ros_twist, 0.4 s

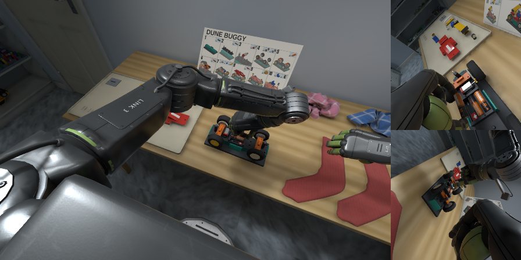R 475 -269 159, 43 17 -89, -7 99 16, 0, tips 21 44 80, 17 48 124, 6 43 75, -10 40 66, -22 39 60. L 475 7 110, 0 -2 -100, -10 -99 2, 29, tips 14 -16 124, 15 -76 125, 7 -45 63, -10 -43 56, -22 -42 51. Base. Head 22 55. Camera 90 24 623, 53 22 -82, 38 -93 0

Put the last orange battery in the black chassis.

right_twist: {linear: {x: 0.000, y: 0.000, z: 0.000}, angular: {x: 0.00, y: 0.00, z: 0.00}}
right_gripper: {position: 0.000}
right_thumb: {thumb_x: 0.000, thumb_y: 0.000, thumb_z: 0.000}
right_index: {index_x: 0.000, index_y: 0.000, index_z: 0.000}
right_middle: {middle_x: 0.000, middle_y: 0.000, middle_z: 0.000}
right_ring: {ring_x: 0.000, ring_y: 0.000, ring_z: 0.000}
right_little: {little_x: 0.000, little_y: 0.000, little_z: 0.000}
left_twist: {linear: {x: -0.010, y: 0.004, z: -0.013}, angular: {x: 0.02, y: 0.01, z: 0.02}}
left_gripper: {position: 0.014}
left_thumb: {thumb_x: 0.000, thumb_y: 0.000, thumb_z: 0.000}
left_index: {index_x: 0.000, index_y: 0.000, index_z: 0.000}
left_middle: {middle_x: 0.000, middle_y: 0.000, middle_z: 0.000}
left_ring: {ring_x: 0.000, ring_y: 0.000, ring_z: 0.000}
left_little: {little_x: 0.000, little_y: 0.000, little_z: 0.000}
cmd_vel: {linear: {x: 0.000, y: 0.000}, angular: {z: 0.000}}
head: {pan: 0.00, tilt: 0.00}
